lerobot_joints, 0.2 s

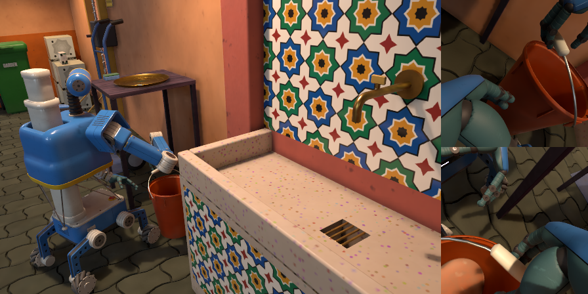R joints 31 45 -45 114 59 -89 -28, 425 -154 415, -2 -45 -89, 5 89 -45, 46, tips 15 16 124, 21 78 125, 4 78 126. L joints -12 36 -54 116 30 -20 78, 261 -49 343, -19 -93 -31, -90 4 43, 96, tips 15 12 123, 21 -106 124, 4 -106 125. Torso joints 216. Base. Camera -941 -1659 1393, 74 55 -39, 57 -82 -5
{"right_j1.pos": 31.2, "right_j2.pos": 45.1, "right_j3.pos": -45.0, "right_j4.pos": 114.4, "right_j5.pos": 59.2, "right_j6.pos": -89.1, "right_j7.pos": -28.1, "right_grip.pos": 48, "right_thumb_x.pos": 15.3, "right_thumb_y.pos": 16.5, "right_thumb_z.pos": 124.0, "right_index_x.pos": 21.1, "right_index_y.pos": 77.6, "right_index_z.pos": 125.4, "right_middle_x.pos": 4.2, "right_middle_y.pos": 77.7, "right_middle_z.pos": 125.8, "left_j1.pos": -12.5, "left_j2.pos": 36.0, "left_j3.pos": -53.6, "left_j4.pos": 115.6, "left_j5.pos": 29.7, "left_j6.pos": -20.4, "left_j7.pos": 78.3, "left_grip.pos": 100, "left_thumb_x.pos": 15.1, "left_thumb_y.pos": 11.9, "left_thumb_z.pos": 123.1, "left_index_x.pos": 21.2, "left_index_y.pos": -105.6, "left_index_z.pos": 124.2, "left_middle_x.pos": 4.1, "left_middle_y.pos": -106.2, "left_middle_z.pos": 125.3, "t1.pos": 215.6, "forward.pos": 0.0, "left.pos": 0.0, "turn_left.pos": 0.0}

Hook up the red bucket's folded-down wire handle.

{"right_j1.pos": 23.9, "right_j2.pos": 51.1, "right_j3.pos": -35.4, "right_j4.pos": 116.7, "right_j5.pos": 68.7, "right_j6.pos": -81.6, "right_j7.pos": -36.5, "right_grip.pos": 45, "right_thumb_x.pos": 15.3, "right_thumb_y.pos": 18.9, "right_thumb_z.pos": 124.0, "right_index_x.pos": 21.0, "right_index_y.pos": 74.8, "right_index_z.pos": 125.3, "right_middle_x.pos": 4.2, "right_middle_y.pos": 74.6, "right_middle_z.pos": 125.3, "left_j1.pos": -12.6, "left_j2.pos": 36.0, "left_j3.pos": -53.5, "left_j4.pos": 115.8, "left_j5.pos": 29.6, "left_j6.pos": -20.6, "left_j7.pos": 78.3, "left_grip.pos": 100, "left_thumb_x.pos": 15.1, "left_thumb_y.pos": 11.9, "left_thumb_z.pos": 123.1, "left_index_x.pos": 21.2, "left_index_y.pos": -105.6, "left_index_z.pos": 124.3, "left_middle_x.pos": 4.1, "left_middle_y.pos": -106.1, "left_middle_z.pos": 125.3, "t1.pos": 214.7, "forward.pos": 0.0, "left.pos": 0.0, "turn_left.pos": 0.0}
